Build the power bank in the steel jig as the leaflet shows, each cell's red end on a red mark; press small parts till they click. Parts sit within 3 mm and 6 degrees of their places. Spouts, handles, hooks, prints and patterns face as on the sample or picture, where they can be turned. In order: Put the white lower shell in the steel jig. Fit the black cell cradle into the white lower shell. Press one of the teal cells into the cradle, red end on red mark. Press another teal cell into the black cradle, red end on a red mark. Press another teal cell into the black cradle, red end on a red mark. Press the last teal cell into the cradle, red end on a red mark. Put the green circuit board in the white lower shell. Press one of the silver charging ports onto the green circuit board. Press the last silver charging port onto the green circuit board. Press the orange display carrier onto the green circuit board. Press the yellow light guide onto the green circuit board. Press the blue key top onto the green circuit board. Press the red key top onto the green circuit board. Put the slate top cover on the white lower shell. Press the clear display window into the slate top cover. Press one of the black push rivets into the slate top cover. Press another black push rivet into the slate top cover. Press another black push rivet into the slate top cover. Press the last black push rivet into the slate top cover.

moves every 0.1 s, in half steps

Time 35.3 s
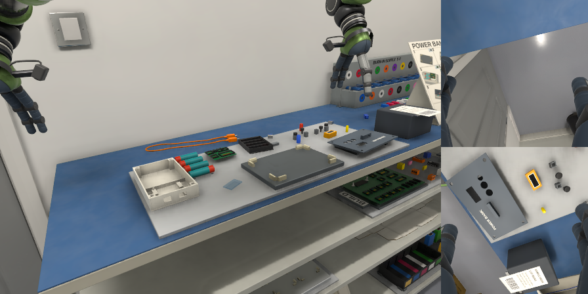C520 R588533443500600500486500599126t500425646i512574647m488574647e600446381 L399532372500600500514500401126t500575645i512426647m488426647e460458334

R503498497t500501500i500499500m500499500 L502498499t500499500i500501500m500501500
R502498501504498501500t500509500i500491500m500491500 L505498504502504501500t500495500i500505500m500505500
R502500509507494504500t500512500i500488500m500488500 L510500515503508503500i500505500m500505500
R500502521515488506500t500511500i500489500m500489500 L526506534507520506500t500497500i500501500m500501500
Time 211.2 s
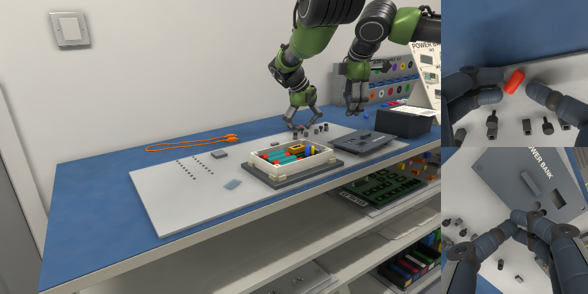C520 R588549439500600500497500400000t500494645i512504646m488503646e661503377 L564573475500600500598500518021t500520628i512481631m488482630e550480394

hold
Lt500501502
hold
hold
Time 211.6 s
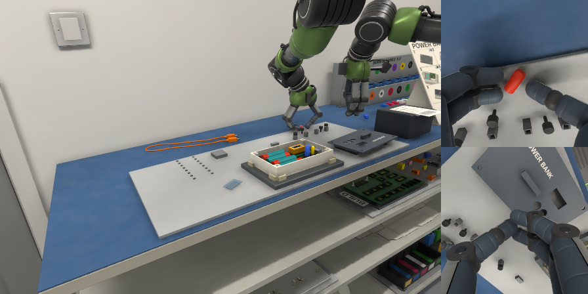C520 R588549439500600500497500400000t500494645i512504646m488503646e661503377 L564572475500600500598500518021t500520630i512481631m488482630e550481393

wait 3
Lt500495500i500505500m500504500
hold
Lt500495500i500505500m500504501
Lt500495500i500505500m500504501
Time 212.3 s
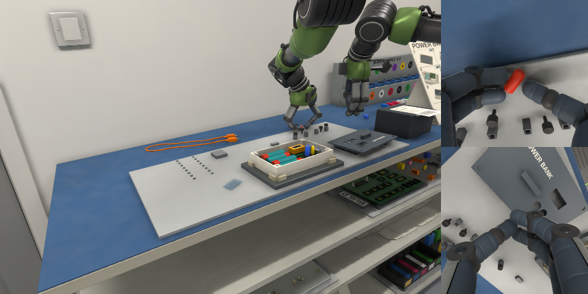C520 R588549439500600500497500400000t500494645i512504646m488503646e661503377 L564572475500600500598500518013t500516630i512486631m488485630e550481393

Lt500495500i500505500m500505500
Lt500495500i500505500m500505500
Lt500495500i500505500m500505500
Lt500500499i500500499m500505500
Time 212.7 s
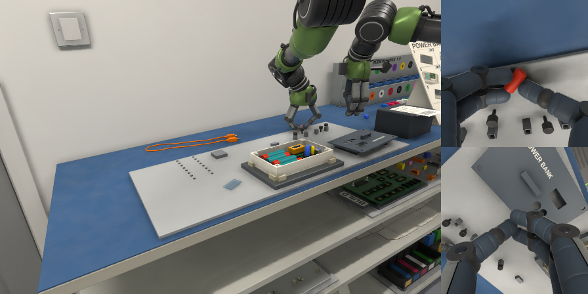C520 R588549439500600500497500400000t500494645i512504646m488503646e661503377 L564572475500600500598500518005t500512630i512490631m488489631e550481393

Lt500501499i500499499m500506499
Lt500498499i500502499m500501499
Lt500495498i500504499m500501498
Lm500502498
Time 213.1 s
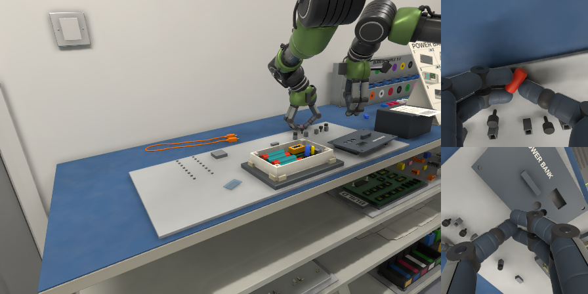C520 R588549439500600500497500400000t500494645i512504646m488503646e661503377 L564572475500600500598500518004t500512629i512490630m488492631e550481393

hold
hold
Li500504498
hold
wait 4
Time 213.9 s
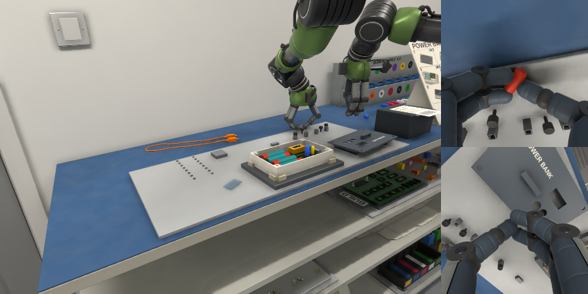C520 R588549439500600500497500400000t500494645i512504646m488503646e661503377 L564573475500600500598500518003t500511629i512490631m488491631e550481393

L500484497503500500500
L496468495507504500500
L486448488512518501500
L473438476516534501500
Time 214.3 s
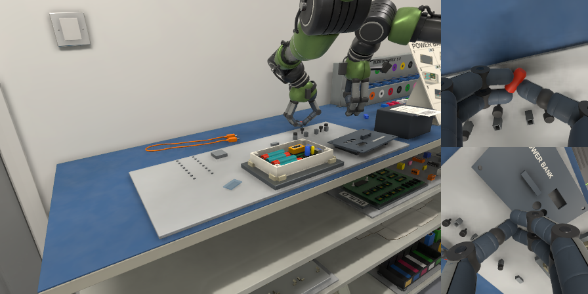C520 R588549439500600499497499400000t500494645i512504646m488503646e661503377 L563567475500600504599500513003t500511629i512490631m488491631e550484389

L451444461521560505500
L433458449523580509500
L424478442526594516500
L418490440525600520500
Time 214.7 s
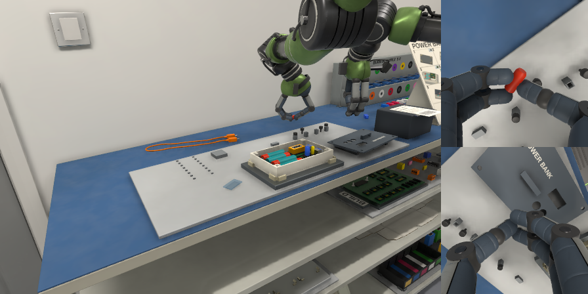C520 R588549439500600499497499400000t500494645i512504646m488503646e661503377 L554561468499599516597504477003t500511629i512490631m488491631e548491379

L419498438522602525500
L419498438518602530500
L419500438513600534500
L418500440508600537500
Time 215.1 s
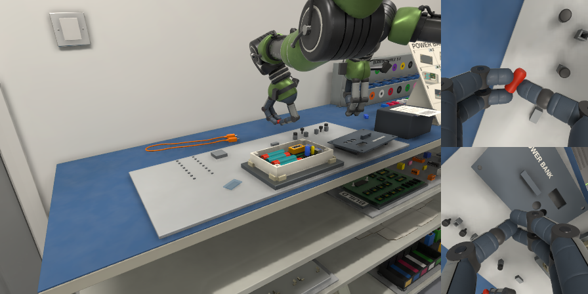C520 R588549439500600500497500400000t500494645i512504646m488503646e661503377 L539561458497595530562525425003t500511629i512490631m488491631e546495370

L418500440503598541500
L418500440499598543500
L418500440495598543500
L416500442489598541500
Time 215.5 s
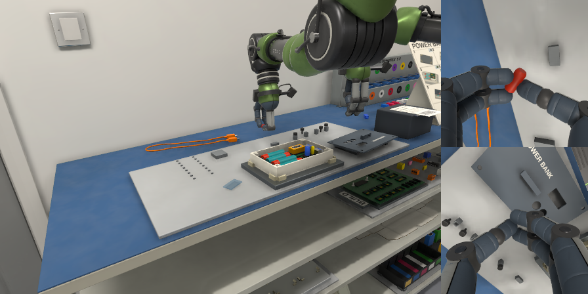C520 R588549439500600500497500400000t500494645i512504646m488503646e661503377 L525561448493594533507534406003t500511629i512490631m488491631e546498363

L416500442482598539500m500502500
L415500443476598537500
L415500443471600531500
L415500443467602526500
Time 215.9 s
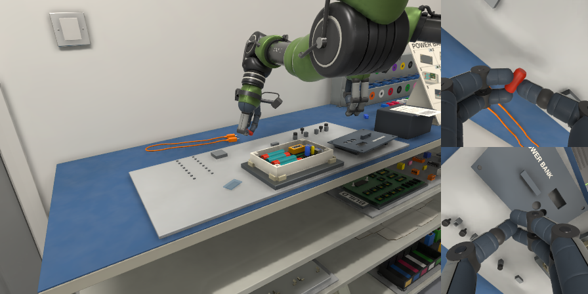C520 R588549439500600500497500400000t500494645i512504646m488503646e661503377 L511561439492596525450518415003t500511629i512490631m488492631e547500357

L414502445465602519500
L415508443464602514500
L416520446465600508500
L422530448470596501500
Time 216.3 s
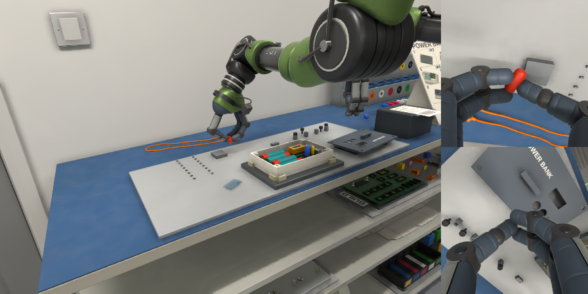C520 R588549439500600500497500400000t500494645i512504646m488503646e661503377 L498563430496599509411501454003t500511629i512490631m488492631e546501353

L437534458475578497500
L456532469483556496500
L475520483491532499500
hold
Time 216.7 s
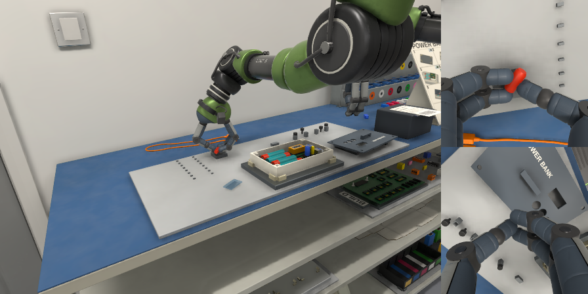C520 R588549439500600500497500400000t500494645i512504646m488503646e661503377 L490568425500600500401500484003t500511629i512490631m488492631e545501350

hold
hold
hold
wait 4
L501502498
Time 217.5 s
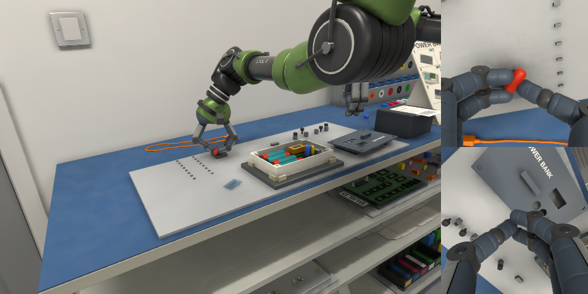C520 R588549439500600500497500400000t500494645i512504646m488503646e661503377 L490568425500600500401500485003t500511629i512490631m488492631e545501350

L501506498
L501510498
L503510500
L503510500i500505497
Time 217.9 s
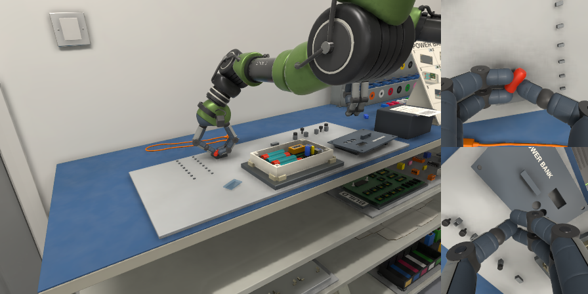C520 R588549439500600500497500400000t500494645i512504646m488503646e661503377 L490570425500600500401500485003t500511629i512490631m488492631e545501350

L502510501
L500508500
hold
L501498498
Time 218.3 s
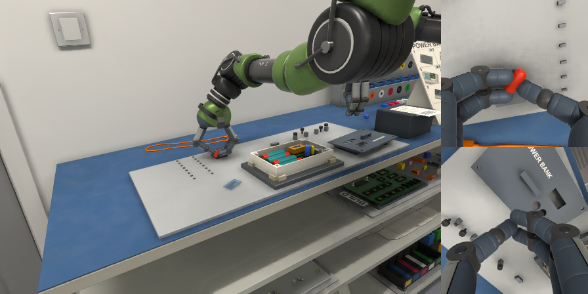C520 R588549439500600500497500400000t500494645i512504646m488503646e661503377 L490570425499600500401500485003t500511629i512490630m488492631e545501350

hold
hold
hold
hold
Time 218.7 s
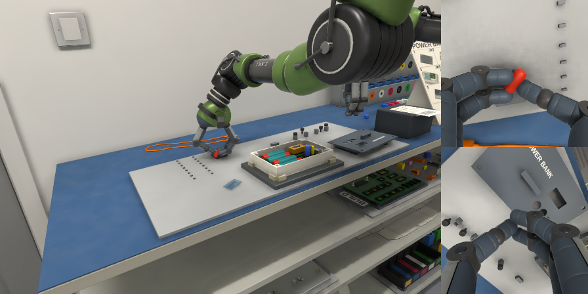C520 R588549439500600500497500400000t500494645i512504646m488503646e661503377 L490570425500600500401500485003t500511629i512490630m488492631e545501350

hold
Lt500498499i500504498m500500499
Li500503499
Lt500499500i500501500m500501500
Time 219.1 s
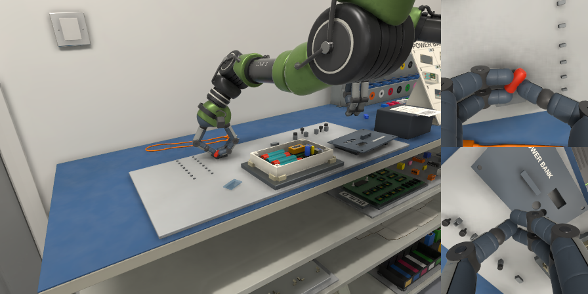C520 R588549439500600500497500400000t500494645i512504646m488503646e661503377 L490570425500600500401500485003t500511629i512490630m488491631e545501350

Lt500501500i500499500m500500501
Lt500502500i500498500m500498500
Lt500503500i500497500m500497500
Lt500504500i500496500m500495500
